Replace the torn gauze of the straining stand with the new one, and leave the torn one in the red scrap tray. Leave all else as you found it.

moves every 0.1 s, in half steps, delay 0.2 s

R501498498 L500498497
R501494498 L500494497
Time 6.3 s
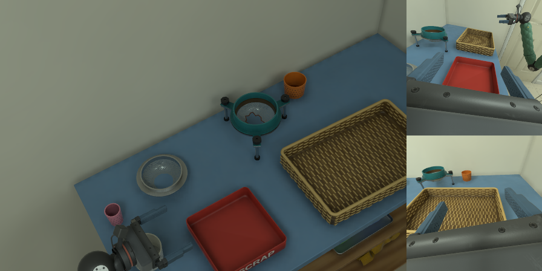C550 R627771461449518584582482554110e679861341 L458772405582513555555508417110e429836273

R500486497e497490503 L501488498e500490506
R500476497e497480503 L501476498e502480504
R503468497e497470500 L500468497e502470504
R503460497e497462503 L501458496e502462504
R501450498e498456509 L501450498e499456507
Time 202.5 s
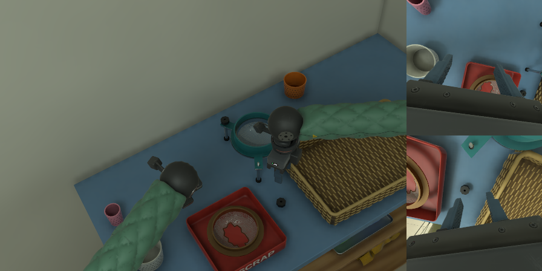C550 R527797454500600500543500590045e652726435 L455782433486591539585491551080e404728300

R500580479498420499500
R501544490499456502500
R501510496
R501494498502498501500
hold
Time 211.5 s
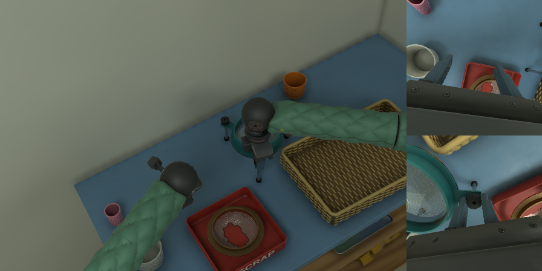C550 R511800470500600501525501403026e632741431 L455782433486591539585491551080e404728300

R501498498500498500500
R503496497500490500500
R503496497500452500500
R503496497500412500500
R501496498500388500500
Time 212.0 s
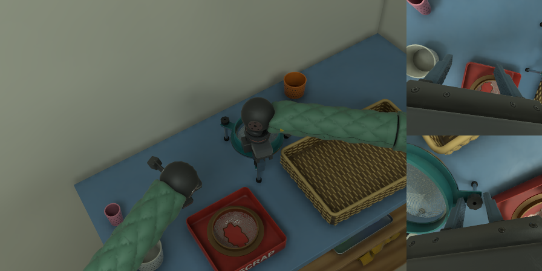C550 R511800470500600500527500404036e632741431 L455782433486591539585491551080e404728300

R501496498500386500500
R501496498500386500500
R501494498500384500500
R501496498499384502500
R503496500499386502500
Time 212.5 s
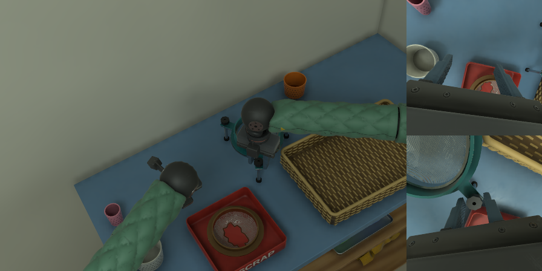C550 R511800469500600500593500463036e633734434 L455782433486591539585491551080e404728300

R503498500500384500500
R501496498500386500500
R501496498500384500500
R503496500500386500500
R501496498500384500500
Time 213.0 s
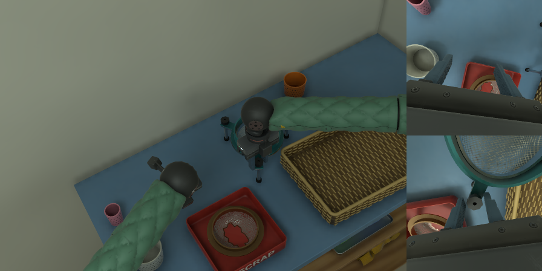C550 R511800469500600500578500562036e633727437 L455782433486591539585491551080e404728300

R503498497500384500500
R501496498499386502500
R501496498499382502500
R501496498500386500500
R504496498500384500500
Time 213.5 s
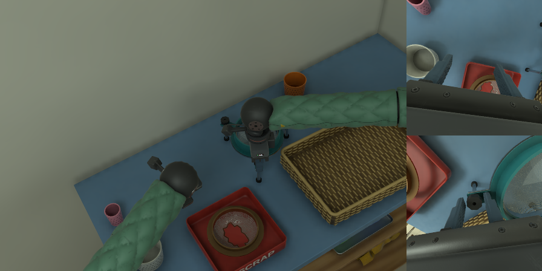C550 R511800469501600500486500599036e632721439 L455782433486591539585491551080e404728300

R501496498500384500500
R501498498500384500500
R501496498500382500500
R503498497500384500500
R501496498499386502500
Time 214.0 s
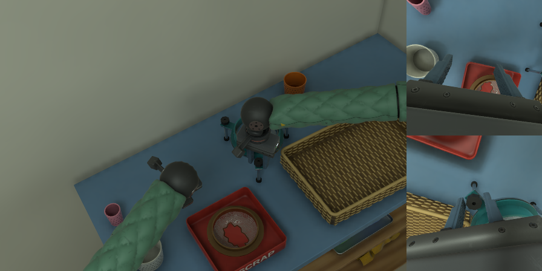C550 R511800470501600500408500538036e632716441 L455782433486591539585491551080e404728300

R501496498499384502500
R503496500500384500500
R501498498500392500500
R501498498500430500500
R501496498
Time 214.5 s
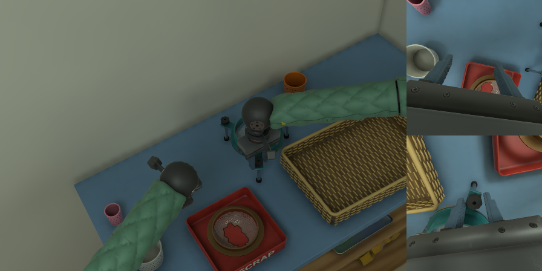C550 R511800470500600500421500439036e631712442 L455782433486591539585491551080e404728300

hold
R501496498500500500464
hold
hold
hold
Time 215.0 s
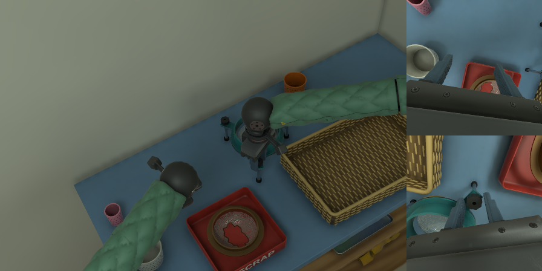C550 R511800470500600500443500418036e631711442 L455782433486591539585491551080e404728300

R503496497500508500500
R503496497500546500500
R503496497500588500500
R503496497500612500500e481514497
R503496497500614500500
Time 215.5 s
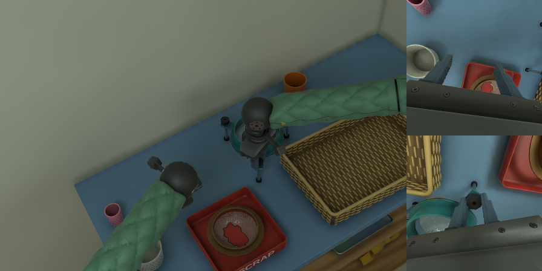C550 R511800470500600500433500425026e631711442 L455782433486591539585491551080e404728300

R503496497500614500500
R503496497500618500500
R501496498500614500500
R501496498500618500500
R501496498500614500500
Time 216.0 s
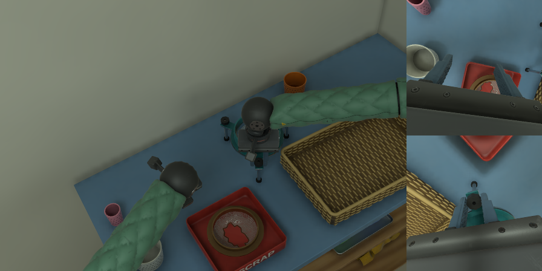C550 R511800470500600500402500518026e632714441 L455782433486591539585491551080e404728299

R500498497500616500500
R501496498500616500500
R501496498500616500500
R501496498500616500500
R501496498500616500500
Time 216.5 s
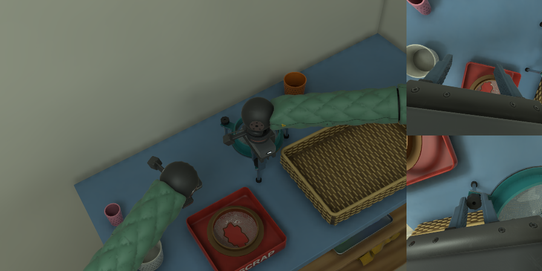C550 R511800470500600500467500594026e633719439 L455782433486591539585491551080e404728300

R501498498500614500500
R501498498500616500500
R501496498500616500500
R501496498500616500500
R501496498500616500500
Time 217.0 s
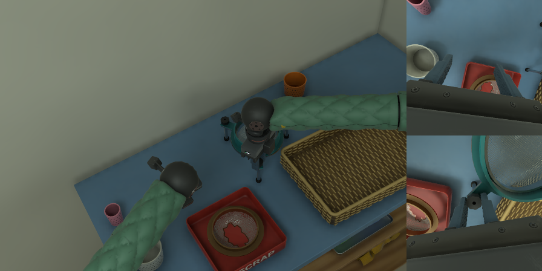C550 R511800469500600500564500576026e633725437 L455782433486591539585491551080e404728300

R501498498500616500500
R503496500500614500500
R503496500500614500500
R503498500500616500500
R501498498500614500500
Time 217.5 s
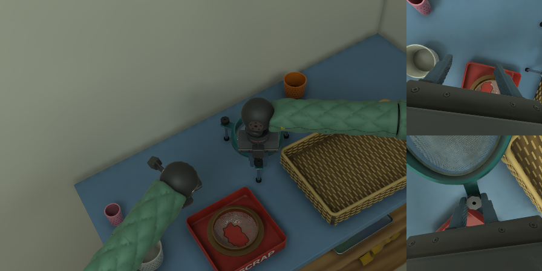C550 R511800469500600500599500483026e633732435 L455782433486591539585491551080e404728300

R501498498500614500500
R501496498500610500500
R503496500500568500500e482514493
R503496500500528500500
hold
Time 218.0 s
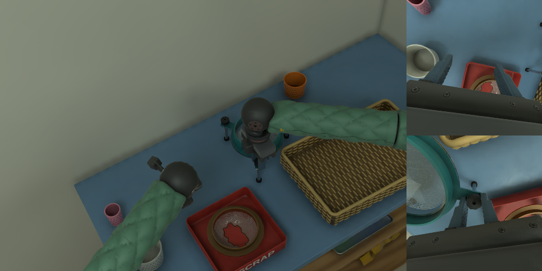C550 R511800470500600500537500407026e632741431 L455782433486591539585491551080e404728300

hold
R501496498500500500510
hold
hold
hold
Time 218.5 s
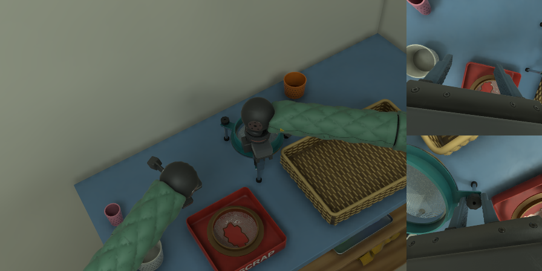C550 R511800470500600500524500403027e632741431 L455782433486591539585491551080e404728300

R503498497500492500500
R501498498500452500500
R503498500502410501500
R503496500502390501500
R503496497500384500500
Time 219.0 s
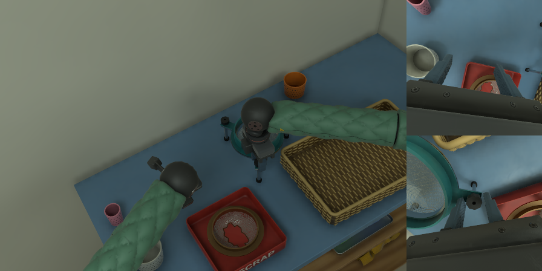C550 R511800470500600500545500411036e632740431 L455782433486591539585491551080e404728300

R500496497500384500500
R501496498500386500500
R503496500500384500500
R503496500500384500500
R501496498500384500500
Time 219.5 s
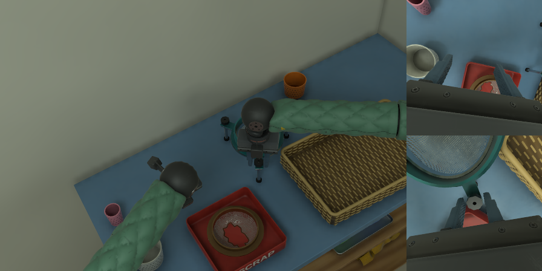C550 R511800470500600500600500493036e633732435 L455782433486591539585491551080e404728300

R501496498500384500500
R503496497500384500500
R501496498499386502500
R501496498499386502500
R503498500500384500500
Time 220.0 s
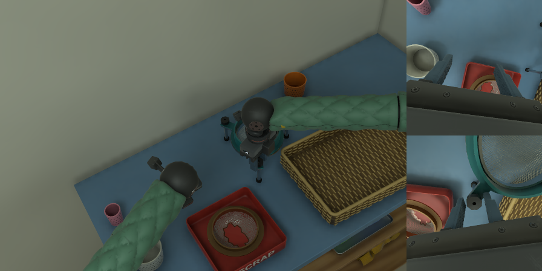C550 R511800470500600500556500583036e633725437 L455782433486591539585491551080e404728300

R501496498500382500500
R503496497500384500500
R501496498500384500500
R501496498500386500500
R500498497500388500500
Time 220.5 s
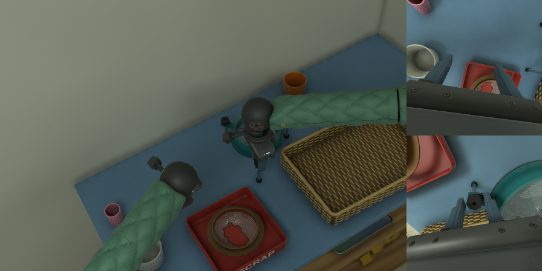C550 R511800470500600500456500590036e632720439 L455782433486591539585491551080e404728300

R501498498500386500500
R501496498500386500500
R504496498500386500500
R501496498500386500500
R501496498500382500500
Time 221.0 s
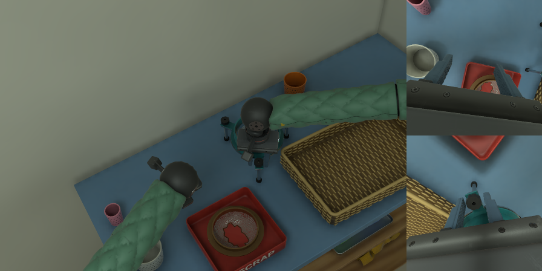C550 R511800470501600500400500508036e632715441 L455782433486591539585491551080e404728300

R501496498500384500500
R503498500500394500500
R501498498500432500500
R501496498500474500500
hold
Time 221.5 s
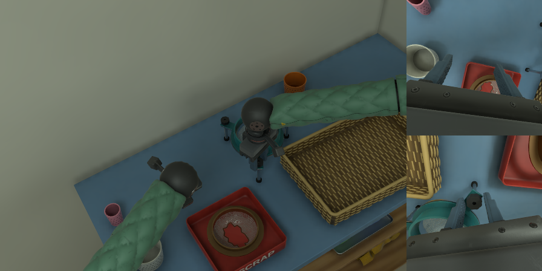C550 R511800470500600501439500421036e631711442 L455782433486591539585491551080e404728300

R503496497500500500464
hold
hold
hold
hold
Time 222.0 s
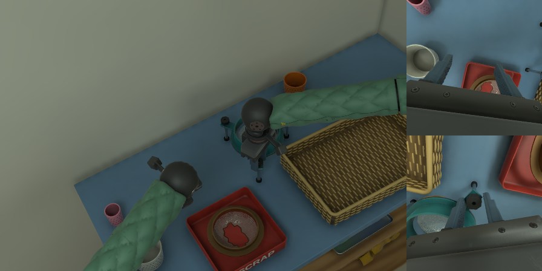C550 R511800470500600500443500418027e631710442 L455782433486591539585491551080e404728300

hold
R501498498500508500500
R501498498500546500500
R501498498500588500500
R501498498500610500500e485518495
R501498498500616500500
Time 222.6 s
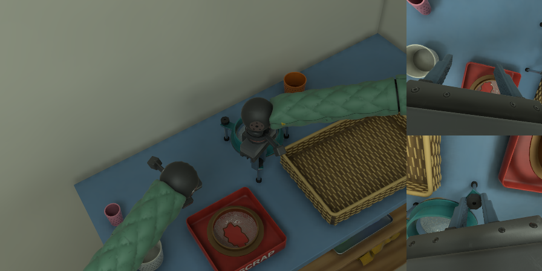C550 R511800470500600500432500426026e631711442 L455782433486591539585491551080e404728300

R501498498500616500500
R501498498500614500500
R501498498500614500500
R501498498500616500500
R501498498500616500500
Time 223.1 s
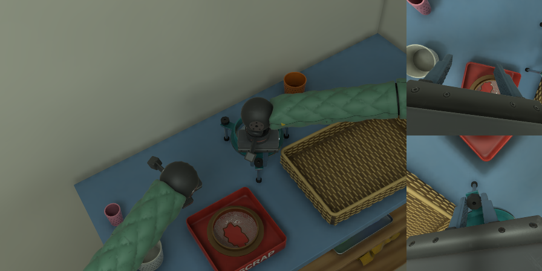C550 R511800470500600500402500519026e632715441 L455782433486591539585491551080e404728300

R501498498500616500500
R501498498500616500500
R501498498500616500500
R501498498500618500500
R501498498500618500500
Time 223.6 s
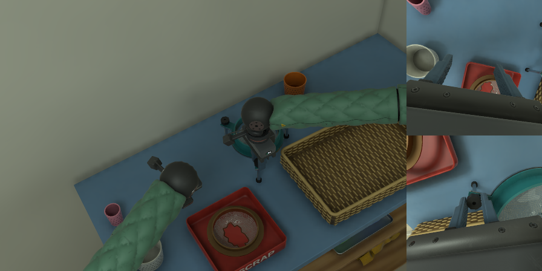C550 R511800470500600500466500594026e632720439 L455782433486591539585491551080e404728300

R501498498500616500500
R501498498500616500500
R501498498500616500500e482522493
R501498498500614500500
R501498498500614500500
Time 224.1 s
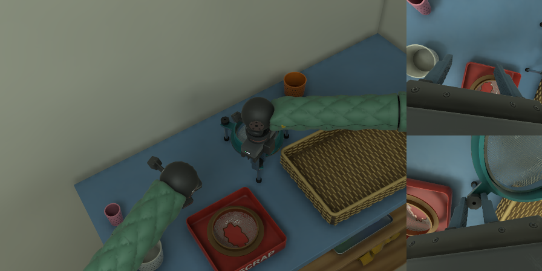C550 R511800469500600500565500576026e633726437 L455782433486591539585491551080e404728300

R501498498500614500500
R501498498500616500500
R501498498500616500500
R501498498500616500500
R501498498500616500500
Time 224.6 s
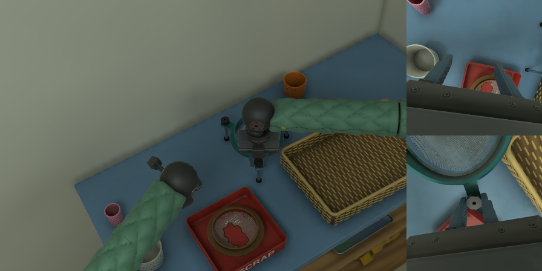C550 R511800469500600500599500483026e633732435 L455782433486591539585491551080e404728300

R501498498500616500500
R501498498500606500500
R501498498500568500500
hold
hold
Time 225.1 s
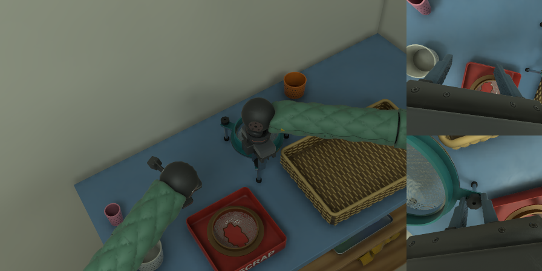C550 R511800470500600501536501407026e633740431 L455782433486591539585491551080e404728300

hold
R501498498500500500510
hold
hold
hold
hold
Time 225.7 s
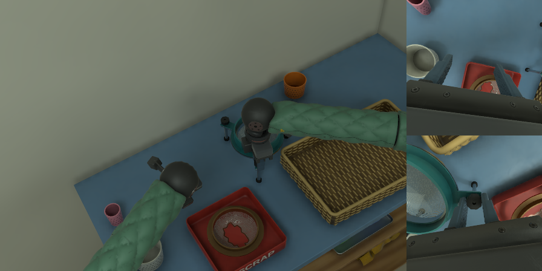C550 R511800470500600501525501403036e633741431 L455782433486591539585491551080e404728300

hold
R503496500500476500500
R503496500500432500500
R503496500500398500500
R501496498499386502500
R501496498499382502500
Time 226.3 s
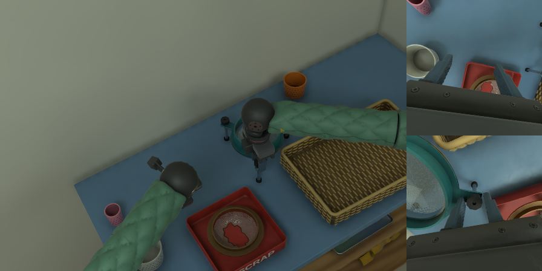C550 R511800470500600500546500411036e633739432 L455782433486591539585491551080e404728300

R501496498500384500500
R503496497500386500500
R501496498500384500500
R503496500500384500500
R501498498500384500500
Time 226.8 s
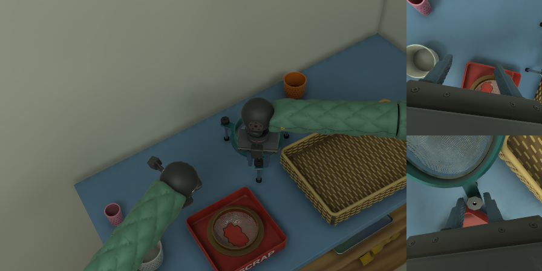C550 R511800470500600500600500494036e633731435 L455782433486591539585491551080e404728300

R501496498500384500500
R503496497499384502500
R503496500499384502500
R503498500500386500500
R501496498500384500500
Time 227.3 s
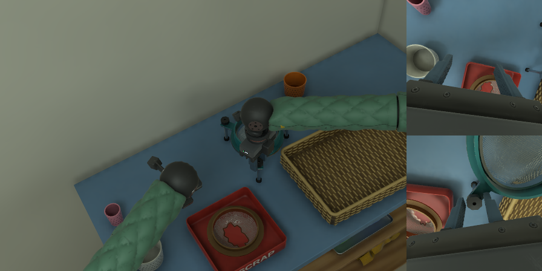C550 R511800470500600500555500583036e633725438 L455782433486591539585491551080e404728300

R500496497499384502500
R501498498499386502500
R503496500502386501500e482480506
R503496497502384501500
R503496497500386500500
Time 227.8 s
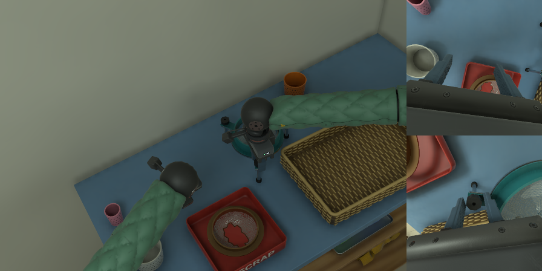C550 R511800470500600500456501590036e632719439 L455782433486591539585491551080e404728300

R501496498500384500500
R501496498500388500500
R501498498500388500500
R501498498500386500500
R501496498500382500500
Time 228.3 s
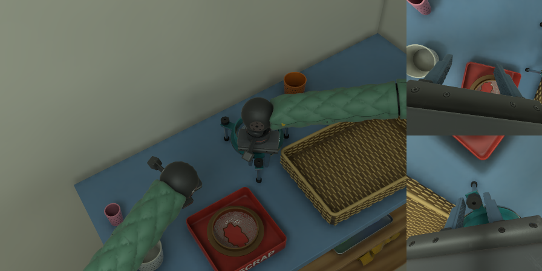C550 R511800470500600500400500507036e632714441 L455782433486591539585491551080e404728300

R501496498500384500500
R501496498500408500500
R501496498500454500500
hold
hold
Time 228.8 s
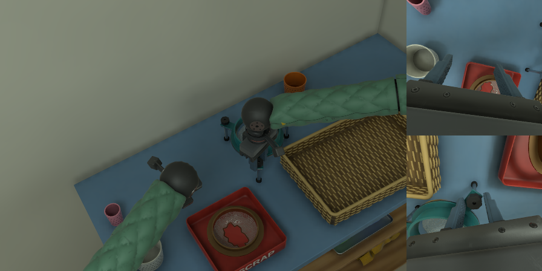C550 R511800470500600500438500421036e631710442 L455782433486591539585491551080e404728300

R503498497500502500464
hold
hold
R501496498
hold
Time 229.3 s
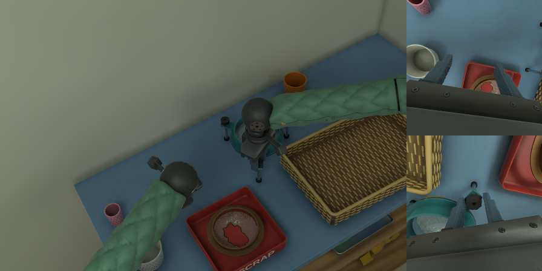C550 R511800470500600500443500418026e631710442 L455782433486591539585491551080e404728300

hold
R501496498500522500500
R501496498500562500500
R501496498500592500500
R503496500500604500500
R501496498500606500500
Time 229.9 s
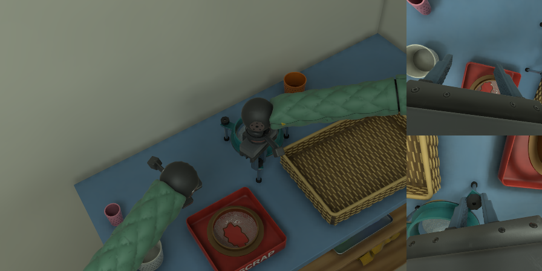C550 R511800470500600500428500431026e631711442 L455782433486591539585491551080e404728300

R501496498500606500500
R501496498500606500500
R501496498500604500500
R501496498500604500500e483518496
R501496498500606500500
